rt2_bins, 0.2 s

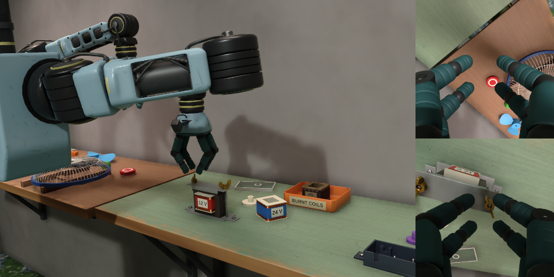R 391 -205 115, -1 1 -100, -29 96 1, 19, tips 19 -19 131, 19 17 131, -19 18 131, -19 -18 131. L 440 81 256, 0 -1 -100, -79 61 0, 26, tips 19 21 131, 19 -21 131, -19 -21 131, -19 21 131. Base. Camera -332 -894 367, 73 65 -18, 65 -75 -6

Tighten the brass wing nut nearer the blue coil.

0 128 101 129 128 126 86 214 128 128 128 128 128 128 128 128 128 128 128 128 128 128 128 128 128 128 196 128 128 128 128 128 128 128 128 128 128 128 128 128 128 128
